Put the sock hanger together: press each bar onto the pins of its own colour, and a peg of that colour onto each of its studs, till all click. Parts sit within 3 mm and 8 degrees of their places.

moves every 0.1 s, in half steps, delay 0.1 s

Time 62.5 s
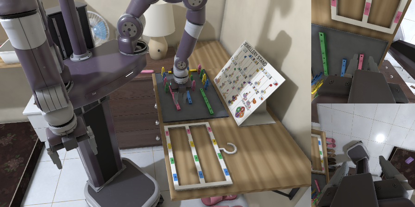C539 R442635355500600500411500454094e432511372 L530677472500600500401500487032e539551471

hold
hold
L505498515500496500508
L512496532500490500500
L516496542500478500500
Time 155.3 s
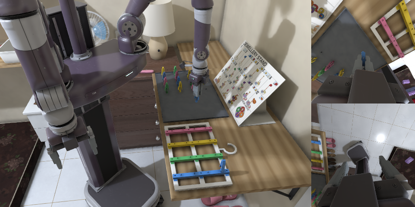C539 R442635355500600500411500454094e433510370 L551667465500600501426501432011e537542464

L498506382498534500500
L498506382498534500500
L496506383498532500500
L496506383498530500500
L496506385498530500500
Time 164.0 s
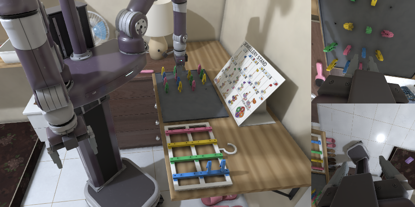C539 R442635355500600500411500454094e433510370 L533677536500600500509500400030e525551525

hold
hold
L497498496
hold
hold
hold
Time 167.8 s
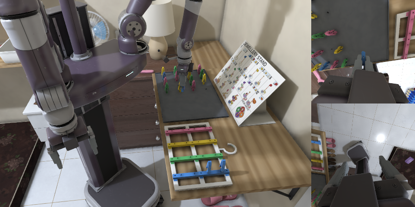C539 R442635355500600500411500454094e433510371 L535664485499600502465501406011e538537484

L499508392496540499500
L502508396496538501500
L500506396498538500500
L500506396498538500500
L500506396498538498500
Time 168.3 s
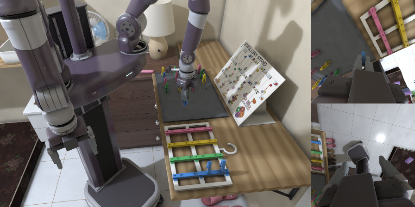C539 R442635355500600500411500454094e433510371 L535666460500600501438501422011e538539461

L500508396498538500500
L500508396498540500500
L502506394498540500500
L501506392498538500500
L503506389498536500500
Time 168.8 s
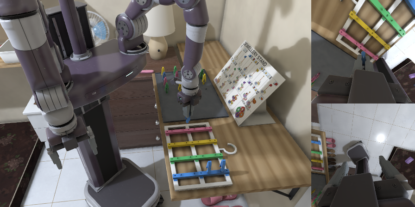C539 R442635355500600500411500454094e433510371 L535668431499600501413500450011e529542435

L503506387498536498500
L500506386498536498500
L500506386498534498500
L501506388498530500500
L501508390498528500500
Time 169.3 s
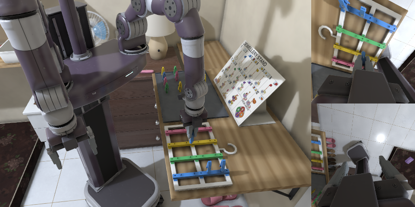C539 R441635354500600500411500454094e433510371 L536670402500600500402500478011e521548421

L501508392498524500500
L501508398498518500500
L500504418498510500500
L499502443
L499500472
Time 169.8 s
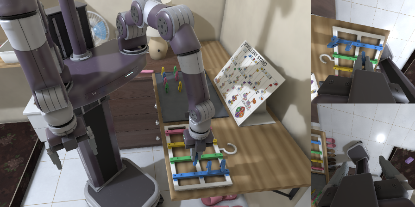C539 R441635354500600500411500454094e433510371 L537672379500600500400500491011e516557412

L500500492
hold
hold
hold
hold
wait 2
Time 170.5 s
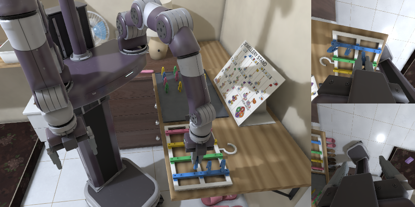C539 R441635354500600500411500454094e433510371 L537672377500600500400500491011e516558411

hold
L499498504
hold
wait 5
L501520504
L501542504
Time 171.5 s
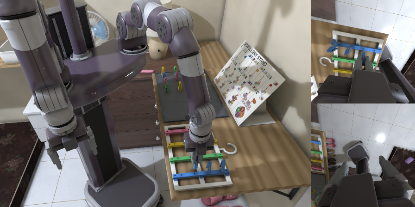C539 R441635354500600500411500454094e433510371 L537672377500600500400500491011e516558411

L501542504
L500530502
L498522502
L498518502
L499522504
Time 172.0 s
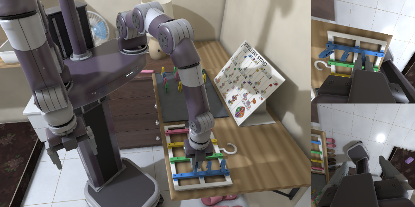C539 R441635355500600500411500454094e433510371 L537681377500600500400500491011e517566410

L499528504
hold
hold
L499510504
L499502504
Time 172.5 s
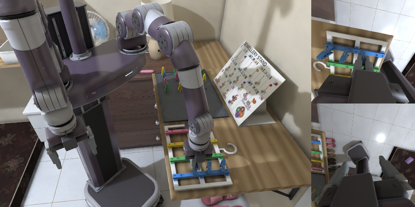C539 R441635355500600500411500454094e433510370 L537682377500600500400500491011e517567410

L499500504
hold
hold
L499500504500500500519
hold
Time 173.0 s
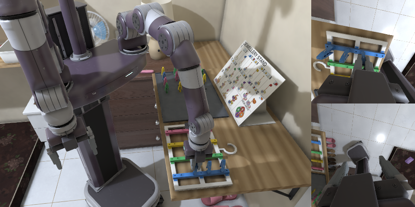C539 R441635354500600500411500454094e433510371 L537682378500600500400500491028e517567410

hold
hold
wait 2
L498494502
L499476506
L501456518
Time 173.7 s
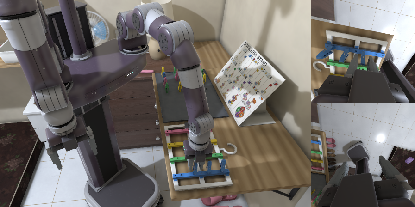C539 R441635354500600500411500454094e433510371 L537681378500600500400500491030e517565410

L507448548500496500500
L511454579500490500500
L516466601500482500500
L515480611502478500500
L516490613502476500500
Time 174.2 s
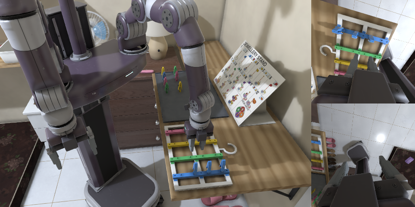C539 R441635354500600500411500454094e433510371 L539671395500600499402500483030e520552417

L516496615502474500500
L514500615502472500500
L512502616500470500500
L510502614500468500500
L508502615502468502500
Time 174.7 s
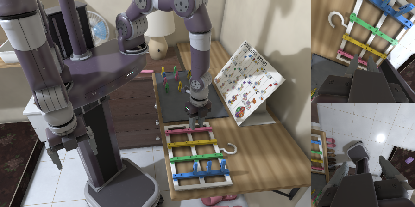C539 R442635354500600500411500454094e433510371 L543670423501600499409500459030e529546432

L504502615502466502500
Re500500498 L502502616500466500500e523500585
Re502500498 L500502614500464500500e507502597
L496502615500464500500
L492502614500464500500
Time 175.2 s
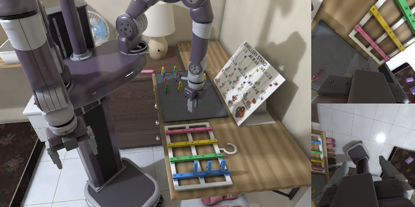C539 R442635355500600500411500454094e433510370 L543671455500600500427500431030e537545457

L489502612500464500500
L483502613502464500500
L481502612502464500500
L475500613502464500500
L471500612502464500500
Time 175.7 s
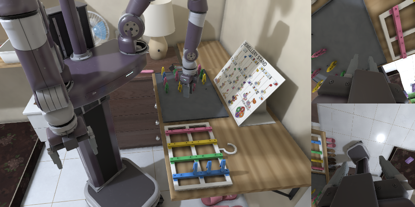C539 R442635355500600500411500454094e433510370 L540672481500600499450499414030e538545478

L466502610502466500500
L462502609502466502500
L456502608502466502500
L453502607502468502500
L453502603502470500500
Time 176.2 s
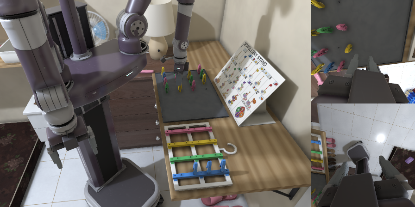C539 R442635355500600500411500454094e433510370 L530672509500600499478499402030e531545506

L452502601502472500500
Re500498500 L453504603502472500500e447506582
L455504603502474502500e447508573
L454508601502478502500e445514562
Re498500500 L459510595502482500500e441520544
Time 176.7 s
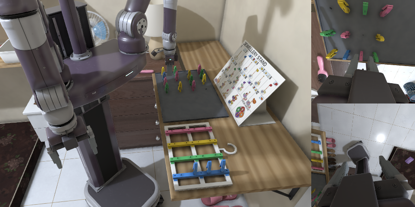C539 R442635355500600500411500454094e433510370 L517674537500600500503500400030e514548531

L467514574500488500500e457522533
L479514549e474522523
Re498502500 L488512525e486516513
L496504509
hold
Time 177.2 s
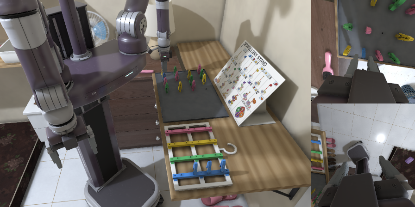C539 R441635355500600500411500454094e433510371 L512677549500600499509499400030e507552536

hold
hold
hold
L500498498
L499498496
hold
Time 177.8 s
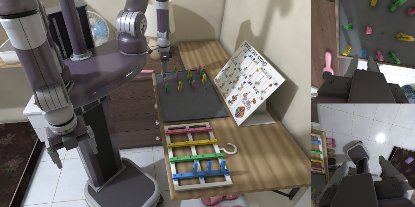C539 R441635355500600500411500454094e433510371 L512677549500600500509500400030e507552536

hold
hold
L499512496
L499526494500502500500
L499536494
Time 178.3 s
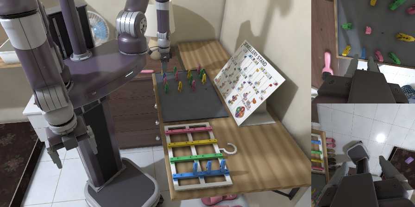C539 R441635355500600500411500454094e433510371 L512679548500600500508500400030e507552536

Re500500498 L500536498502502500500e502536500
L500528498e502530498
Re500500498 L500518498e500520498
L498508498500500500500
L498502498
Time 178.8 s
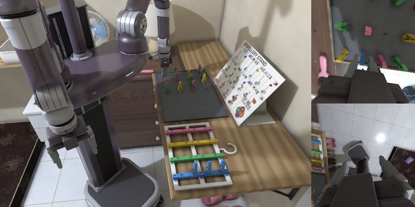C539 R442635355500600500411500454094e433510371 L513686548500600500507500400030e508560537

hold
hold
hold
L500498498500500500470
hold
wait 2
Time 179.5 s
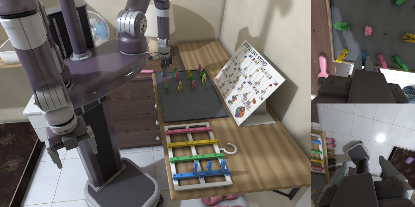C539 R441635355500600500411500454094e433510370 L512686548500600500507500400011e508561537

hold
hold
L500482498
L500460498
L501436494
L504420487
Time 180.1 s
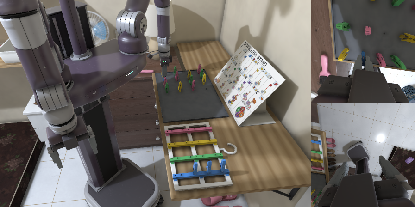C539 R442635355500600500411500454094e433510371 L513683548500600500507500400011e507557536

L515412471500506500500
L527412450500512500500
L540438423498516500500
L549468405498520500500
L553492396498526500500
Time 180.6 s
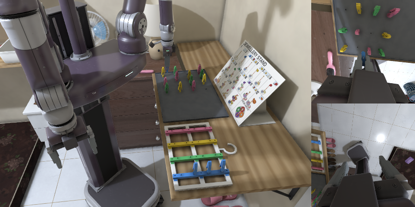C539 R441635355500600500411500454094e433510371 L519662535500600501498501400011e512537520

Re500500498 L553502396498528500500e542502425
Re499500496 L548508393498528498500e535508416
Re502498498 L546508389500530498500e530510413
Re502502498 L541506388500532498500e523510410
L541504388500532500500e519510409
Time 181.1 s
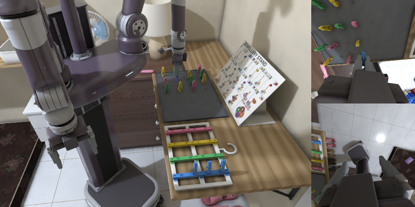C539 R442635355500600500411500454094e433510370 L532664508500600501473501404011e521538499

L535506387498532500500e522508414
Re496502503 L530508384498534500500e524508414
L526508381498536498500
L524506381498536498500
L516506381498536498500
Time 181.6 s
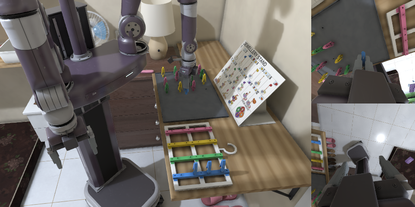C539 R442635355500600500411500454094e433510371 L540665480500600501446501416011e526540476

L512508382498538500500
L507508378498538500500
L501506380498536500500
L495506381496534501500
L491506381496536501500
